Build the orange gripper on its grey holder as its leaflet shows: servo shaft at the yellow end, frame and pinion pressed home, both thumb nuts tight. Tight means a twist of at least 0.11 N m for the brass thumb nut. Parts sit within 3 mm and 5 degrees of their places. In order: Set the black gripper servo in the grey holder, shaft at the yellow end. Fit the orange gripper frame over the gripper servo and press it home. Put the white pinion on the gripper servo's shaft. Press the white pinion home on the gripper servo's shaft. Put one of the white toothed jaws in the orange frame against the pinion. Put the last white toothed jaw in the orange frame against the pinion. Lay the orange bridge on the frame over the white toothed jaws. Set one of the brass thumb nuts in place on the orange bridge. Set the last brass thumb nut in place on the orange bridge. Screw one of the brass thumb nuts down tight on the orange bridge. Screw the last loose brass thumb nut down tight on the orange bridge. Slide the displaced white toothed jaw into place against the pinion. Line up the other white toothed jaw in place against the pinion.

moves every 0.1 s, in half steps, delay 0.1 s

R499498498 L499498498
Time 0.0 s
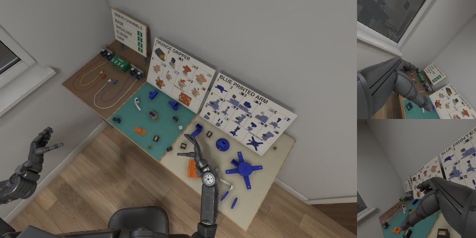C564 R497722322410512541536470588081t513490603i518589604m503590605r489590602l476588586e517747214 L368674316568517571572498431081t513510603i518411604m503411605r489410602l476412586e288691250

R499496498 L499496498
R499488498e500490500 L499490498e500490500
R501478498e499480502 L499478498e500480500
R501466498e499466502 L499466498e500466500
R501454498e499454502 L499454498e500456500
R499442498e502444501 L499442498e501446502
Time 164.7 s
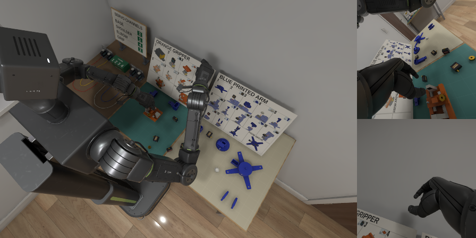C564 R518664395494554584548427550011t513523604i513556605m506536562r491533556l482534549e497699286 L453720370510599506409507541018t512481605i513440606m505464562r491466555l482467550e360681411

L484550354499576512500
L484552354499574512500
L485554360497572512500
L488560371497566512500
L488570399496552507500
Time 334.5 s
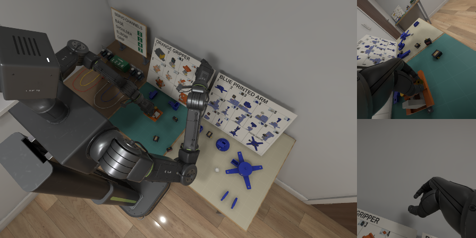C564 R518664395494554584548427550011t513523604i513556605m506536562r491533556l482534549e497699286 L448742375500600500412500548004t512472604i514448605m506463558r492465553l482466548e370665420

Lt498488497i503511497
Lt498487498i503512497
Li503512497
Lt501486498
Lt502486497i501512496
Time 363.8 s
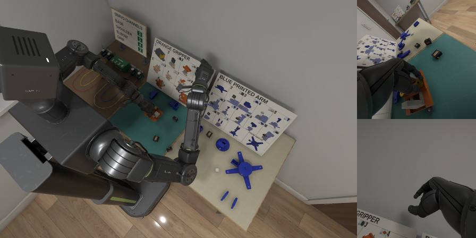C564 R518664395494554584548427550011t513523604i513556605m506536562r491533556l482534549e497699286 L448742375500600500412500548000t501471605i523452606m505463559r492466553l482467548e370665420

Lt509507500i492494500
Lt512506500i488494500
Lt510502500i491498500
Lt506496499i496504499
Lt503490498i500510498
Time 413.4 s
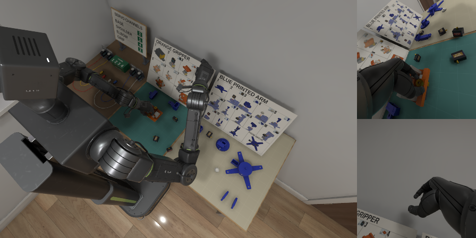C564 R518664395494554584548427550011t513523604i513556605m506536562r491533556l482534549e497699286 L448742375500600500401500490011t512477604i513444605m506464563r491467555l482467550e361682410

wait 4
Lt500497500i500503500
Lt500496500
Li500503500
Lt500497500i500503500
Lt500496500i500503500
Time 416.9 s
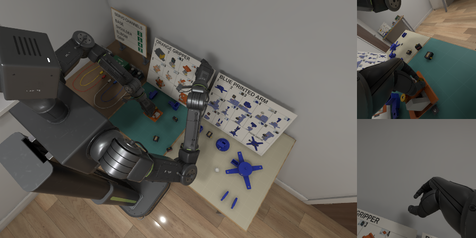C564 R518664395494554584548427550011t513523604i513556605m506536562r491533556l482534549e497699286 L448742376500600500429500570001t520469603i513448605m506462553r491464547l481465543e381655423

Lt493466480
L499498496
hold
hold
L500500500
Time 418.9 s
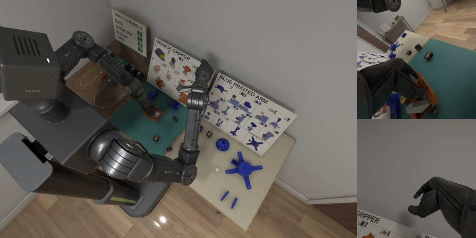C564 R518664395494554584548427550011t513523604i513556605m506536562r491533556l482534549e497699286 L448742375500600500429500570016t512481604i513441606m505463562r492466554l482467549e381655423

Lt500499500
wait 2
L499500498500490500500i500502500
L499500498500478500500t501494499i501509498r500500499
L497500497500460500500t500499500i500502500r501500500
L497500497500444500500t500494499i500506498r500500499
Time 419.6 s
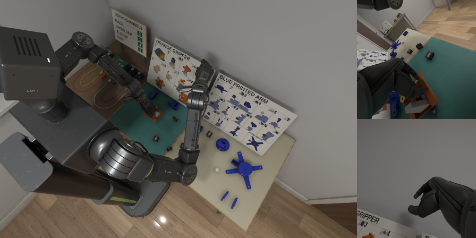C564 R518664395494554584548427550011t513523604i513556605m506536562r491533556l482534549e497699286 L448742375500600500425500566010t513477604i513446605m505463562r492466555l482467550e380656422

L496500499500430500500t500501501i499496501r500500501
L498500501501420498500
L499498504501418498500
L499498504501422498500
L499498504501432498500
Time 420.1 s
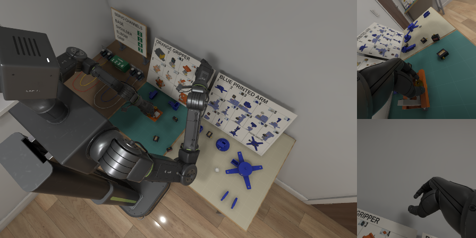C564 R518664395494554584548427550011t513523604i513556605m506536562r491533556l482534549e497699286 L448742375499600499403499524012t513478605i513443606m505463562r492466556l482467550e366672417

L498498501501444498500
L498500499501458498500
L499500498501472498500
hold
hold
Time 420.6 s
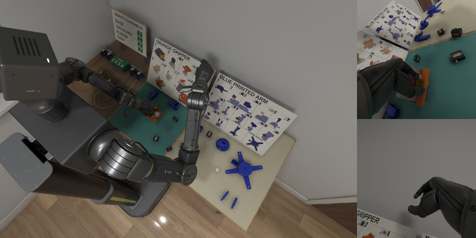C564 R518664395494554584548427550011t513523604i513556605m506536562r491533556l482534549e497699286 L448742375500600499400500491012t513478605i512443606m505463562r492466556l482467550e360682410

hold
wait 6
L498500501
hold
hold
hold
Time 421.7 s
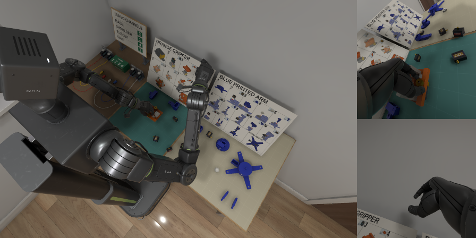C564 R518664395494554584548427550011t513523604i513556605m506536562r491533556l482534549e497699286 L448742375500600499401500490012t513478605i512443606m505463562r492466556l482467550e360683410

L500498500
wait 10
L497500497
hold
hold
hold
hold
hold
hold
Lt500493500i501507500
hold
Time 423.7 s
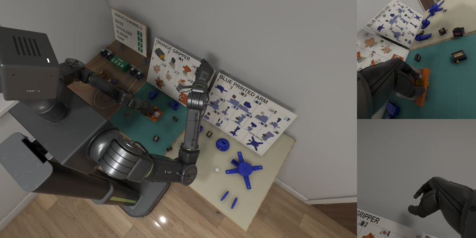C564 R518664395494554584548427550011t513523604i513556605m506536562r491533556l482534549e497699286 L448742375500600499401500490012t513478605i513443606m505463562r492466556l482467550e360683410

Lt500493500i501507500
Lt500497499i500504499
Lt500493497i501509497m500500499r500500499
Lt501487496i502514495m500500497r500500497l500500498
Lt501485495i503516494
Lm500500497
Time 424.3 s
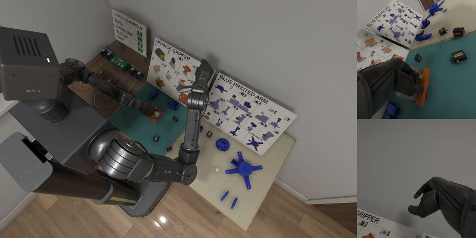C564 R518664395494554584548427550011t513523604i513556605m506536562r491533556l482534549e497699286 L448742375500600499401500490004t513473605i513449606m506463560r492466554l482467549e360683410

Lm500500497r500500498l501500498
Lr500500498
L499498498500502500500t501482493i502518492m500500497r500500498l500500498
L500498500500512500500t503471486i505529485r500500498l500500498
L500498500500524500500t505463479i508535478m500500498r500500498e511474520
L499496502502538501500i508536477m500500498r500500498l500499498
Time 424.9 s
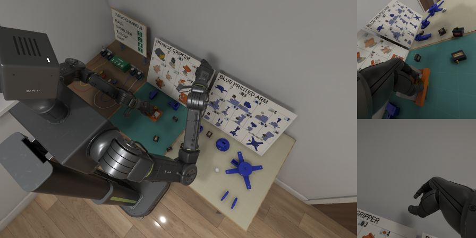C564 R518664395494554584548427550011t513523604i513556605m506536562r491533556l482534549e497699286 L448742375500600499400500491004t513472604i513449606m506463556r492466551l482467546e360682410

L499496502500550500500m500500498r500499498
L501498504500564500500m500499498
L502496507500574500500l500499499
L503498503500580500500
L504498501500576500500t497466480r499499499
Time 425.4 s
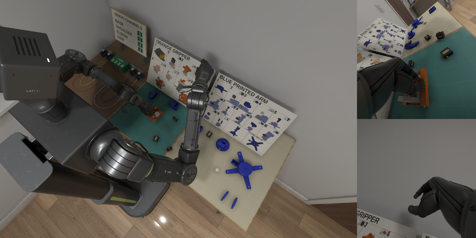C564 R518664396494554584548427550011t513523604i513556605m506536562r491533556l482534549e497699286 L448743376500600500404500526002t519471604i513449606m506462553r492466548l482466544e365673417

L504498501500556500500e575418528
L502496501
Lt493468481i508537476r500499499
hold
Lt492468482
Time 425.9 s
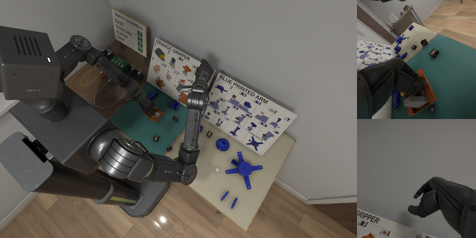C564 R518664396494554584548427550011t513523604i513556605m506536562r491533556l482534549e497699286 L449743377500600500419500558000t522469603i513450605m506462553r491465548l482465543e376660422

hold
Lt496475488i506530484
Lt497491497i502511496
Lt500500499i500499500
Lt500501500i500498500
Lt500501500i500498500
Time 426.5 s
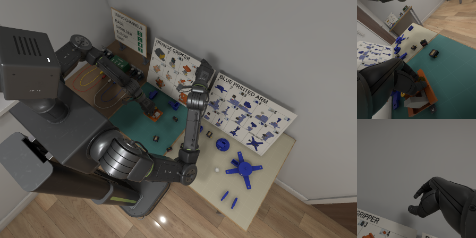C564 R518664395494554584548427550011t513523604i513556605m506536562r491533556l482534549e497699286 L449742376500600500419500558004t522471604i513448606m506462553r492464547l482465543e376659422

Lt499501500i500499500
Lt498505500i500495500m500500501r500501501l500501501
Lt494508500i500494499m500499503l500500502
Lt492507500i500496499m500500504r500501505l500501503
Li500499500m500500505r500501504l501502503
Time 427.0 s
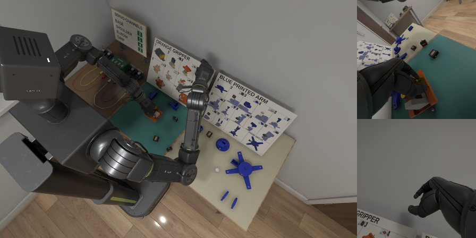C564 R518664395494554584548427550011t513523604i513556605m506536562r491533556l482534549e497699286 L449742376500600500419500559013t519478604i513442605m506462555r492465548l482465544e376659422

Lt496501500m500500504l501501504
Lm500501504r500501503l500500503
Lm499500502
hold
Lm500500501r500500502l500500501
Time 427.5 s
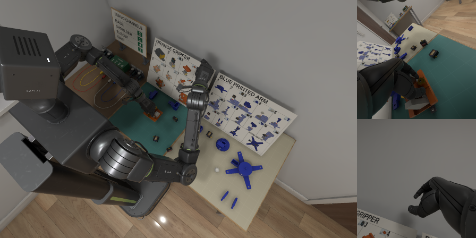C564 R518664395494554584548427550011t513523604i513556605m506536562r491533556l482534549e497699286 L449742376500600500419500559015t513480604i513442606m505462560r492467554l482466549e376659422

hold
Lt499500501
Lm500501501l501501501
L498496499t500498501i500502500m500501501
L498482499t500496499i500505499
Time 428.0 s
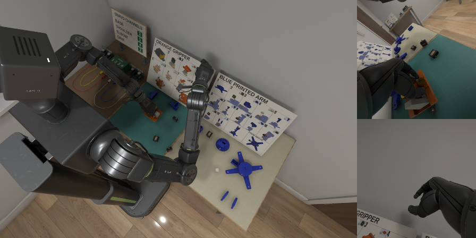C564 R518664395494554584548427550011t513523604i513556605m506536562r491533556l482534549e497699286 L449742376500600500419500559015t513480605i513442606m505463562r492467555l482467550e376659422

L498462499t501488497i501513497m500500499r500499498l500500498
L503444503500498500500t500499500i499500500m500500501r500499500l500500499
L511436514500494500500i499497501m500500501
L529448536498486499500r500500501l500500501
L544472557498478499500
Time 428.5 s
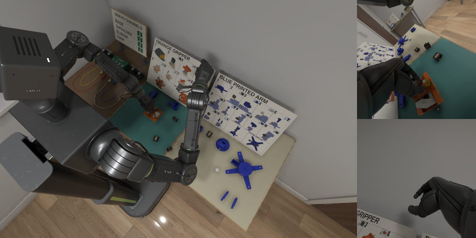C564 R518664395494554584548427550011t513523604i513556605m506536562r491533556l482534549e497699286 L450734378500600500418500557009t513476605i513446605m506464563r492466555l482467549e375655423

L546506557498476499500i500499500
L537532544500482500500
L520546525
L507548510
L501542502501498498500e510522493
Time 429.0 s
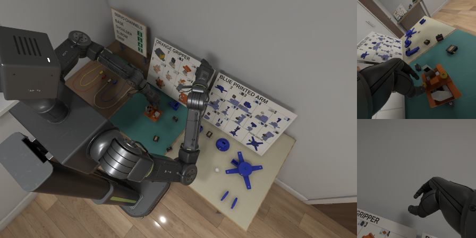C564 R518664395494554584548427550011t513523604i513556605m506536562r491533556l482534549e497699286 L457738387500600499412500547011t513477605i513444605m506464563r492466555l482467550e378656423

L498534499e510516495
hold
hold
hold
hold
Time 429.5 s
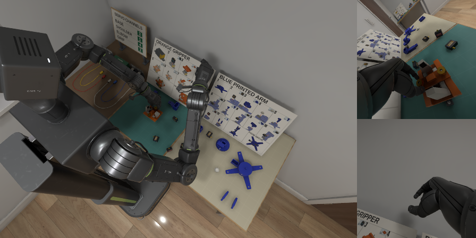C564 R518664395494554584548427550011t513523604i513556605m506536562r491533556l482534549e497699286 L457742387500600499411501547011t513477605i513444605m506464563r492466555l482467550e379658422

L499500498
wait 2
Lt500494500i501505500
hold
Lt500494500i501505500
Lt500497499i500502499
Lt501493498i501507498m500500499r500500499l500500499
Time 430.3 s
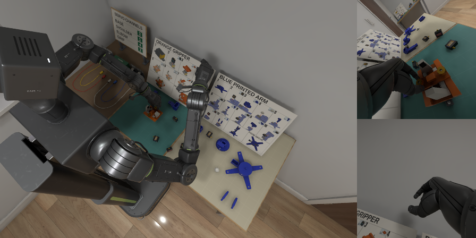C564 R518664395494554584548427550011t513523604i513556605m506536562r491533556l482534549e497699286 L457742387500600499411501546006t513474605i513447606m506464563r492466555l482467550e379658422

Lt501488496i501512496m500500497r500500497l500500498
Lt501485495i502514495l501500498
Lm500500497l501500498
Lt501488496i502512496m500500497r500500498l501499498
Lt501492498i501507498r500500498
L499498498500502500500i501508498m500500497r500500498l500500498
L499498498500514500500t501486495i502513495r500500498l500500498
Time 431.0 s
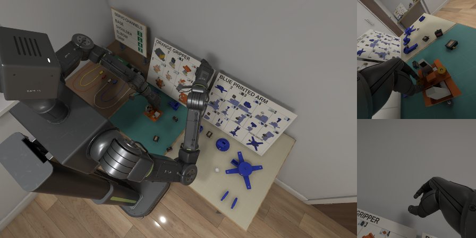C564 R518664395494554584548427550011t513523604i513556605m506536562r491533556l482534549e497699286 L457742387500600499411501546005t513473605i513448605m506463558r492466551l483466546e379658422

L499498498502528501500t502482493i503518493m500500497r500500498
L501498498502546501500r500499498l500499498
L501498498502560501500m500500498
L502498499500578500500m500499498r500499498
L503496497498590499500t501480493i504519492l500499499
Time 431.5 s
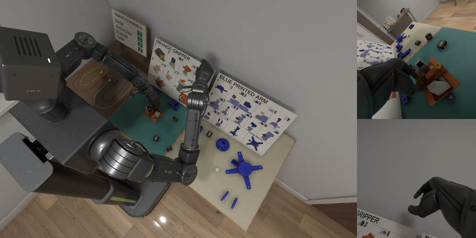C564 R518664395494554584548427550011t513523604i513556605m506536562r491533556l482534549e497699286 L457742387499600501426499567004t514472604i513449605m506463554r492465548l482466544e383656422

L505496497496596499500t500477491i505523490r499499499e543538475
L505498497496592499500t499474488i504527487
L507496498497568497500t501473487i500525486
Lt501470484i505529483
Lt501467481i506531481
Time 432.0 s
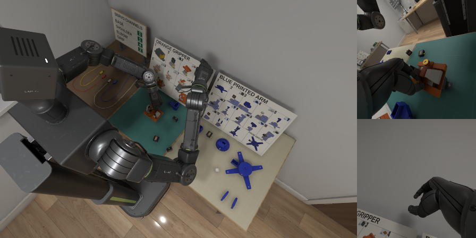C564 R517663395495554584548427550011t513523604i513556605m506536562r491533556l482534549e497699286 L457743387499600499474501597001t516470604i514452604m506462553r491464547l482465543e390663418

Lt500466480i507531480
Lt499467481
L508496502502500499500
Lt497482489i506529481
L504498509t498486490
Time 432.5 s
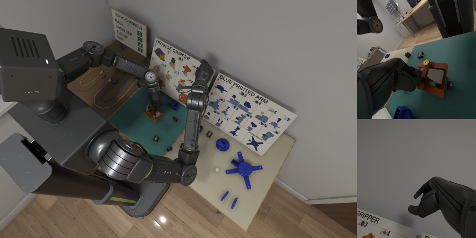C564 R518663395495554584548427549011t513523604i513556605m506536562r491533556l482534549e497699286 L458742386500600498479502598000t521452597i514455603m506462553r491464547l482465543e392664417

L496500505t496492495i505523487m500500501r500500501l500500501
L490500497t492508503i501506497m500500502r501502503
L488500497t491523507i499490502m500501505r500501504l501501504
Lt490524507i498487502m499501508r500501507l501502506
L494500498t491521506
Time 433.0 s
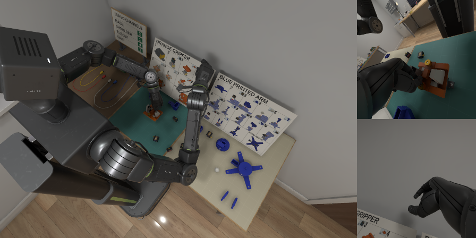C564 R518664395494554584548427550011t513523604i513556605m506536562r491533556l482534549e497699286 L458742386500600499479501598000t521458598i514453604m506463556r492466551l482466545e391664417

Lt492522506i499494501
Lt492524506m500500502
Lt492526506
Lt491529505
Lt490531504
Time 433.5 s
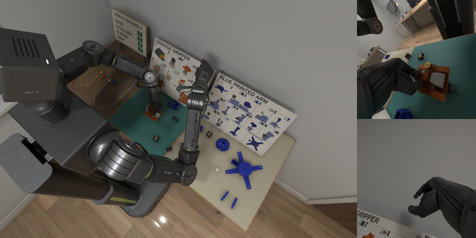C564 R518663395494554584548427549011t513523604i513556605m506536562r491533556l482534549e497699286 L457741384500600498479502598000t517463601i513444605m505463562r492466555l482467550e391664417

Lt489534504
Lt489536503
L500506508t488537503
L499506504t488538502
L499506504t487539501
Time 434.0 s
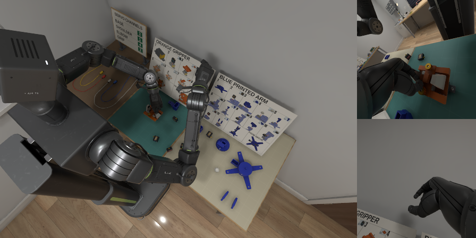C564 R518663395494554584548427549011t513523604i513556605m506536562r491533556l482534549e497699286 L457741383500600498479502598001t516467602i513444605m505464562r492466555l482467550e391664417

L500508506t487539500
hold
Lt487536499
hold
Lt487535499
Lt487534499
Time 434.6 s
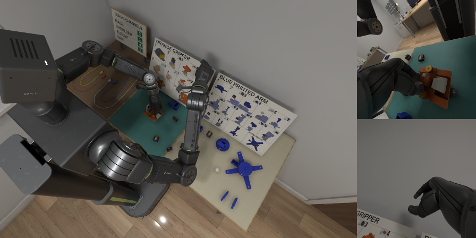C564 R518663394494553584548427549011t513523604i513556605m506536562r491533556l482534549e497699286 L457741382500600499479501598007t514473603i513444605m505464562r492466555l482467550e391664417

Lt487533499
Lt487532499
Lt487531499
L500510513t487530499
L500510506
L499510504t487529500
hold
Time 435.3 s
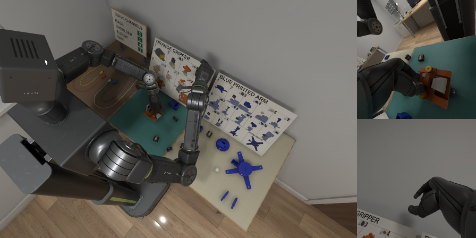C564 R518663395494554584548427549011t513523604i513556605m506536562r491533556l482534549e497699286 L457741381500600499479501598007t513473603i513444605m505464562r492466555l482467550e391663417

Lt489526500
hold
L501510511
Lt490525499
Lt491525499
Lt491525500
Lt491524500
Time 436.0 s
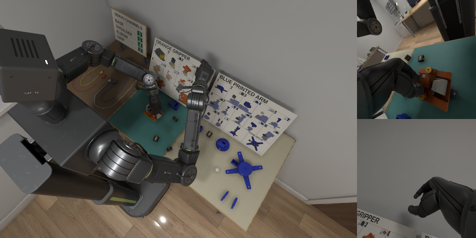C564 R518663395494554584548427549011t513523604i513556605m506536562r491533556l482534549e497699286 L457741381500600499479501598010t512476602i513444605m505463562r492466555l482467550e391663417

Lt492523501
L500508508t492522500
L498508501t493521501
L497508497e506496500
Lt494519501e506496500
hold
Lt495516501
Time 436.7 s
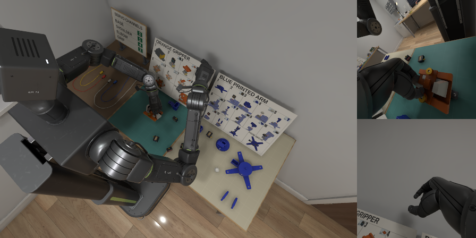C564 R518663395494554584548427549011t513523604i513556605m506536562r491533556l482534549e497699286 L457741380500600499479501598013t511479603i513444605m505463562r492466555l482467550e391663418

Lt496514501
Lt497513501
Lt498512501
hold
L498508506t499512502
Lt499511502
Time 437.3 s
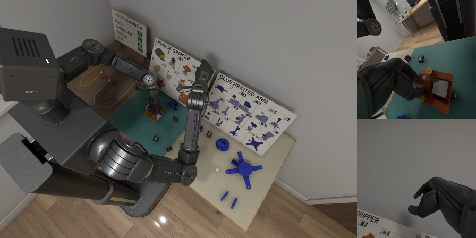C564 R518663395494554584548427549011t513523604i513556605m506536562r491533556l482534549e497699286 L457741380500600499479501598013t511479603i513444605m505463562r492466555l482467550e392662418

L498506506t499510502
L498500506t499510502
L496494505t500510502
L497486503t500510502
L497484503
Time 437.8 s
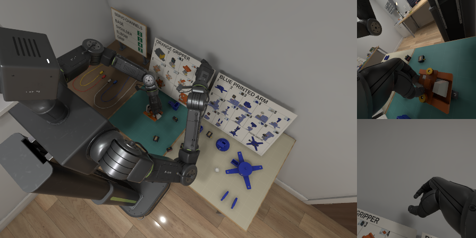C564 R518664395494554584548427550011t513523604i513556605m506536562r491533556l482534549e497699286 L457741380500600499479501598013t512479604i513444605m505463562r492466555l482467550e391662418

Lt499508501
Lt500502500
L498496499t501493499
Lt501492499
Lt501493499
